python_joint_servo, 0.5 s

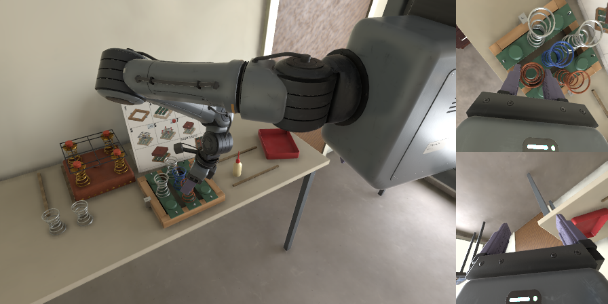R joints -41 8 -16 142 48 -77 -11, 251 -244 109, 35 0 -94, 33 94 12, 94. L joints 86 54 -129 124 -72 -45 40, 338 368 98, 24 36 -90, 83 -55 0, 46. Torso joints 637. Base. Camera -319 528 773, 71 -32 -62, -37 -93 5
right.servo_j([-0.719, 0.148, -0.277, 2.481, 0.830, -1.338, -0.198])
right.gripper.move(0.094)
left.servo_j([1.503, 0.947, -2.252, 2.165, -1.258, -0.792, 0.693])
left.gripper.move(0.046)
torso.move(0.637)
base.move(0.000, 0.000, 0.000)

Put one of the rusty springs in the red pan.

right.servo_j([-0.721, 0.143, -0.275, 2.480, 0.822, -1.335, -0.195])
left.servo_j([1.595, 0.726, -2.277, 2.265, -1.380, -0.715, 0.924])
left.gripper.move(0.036)
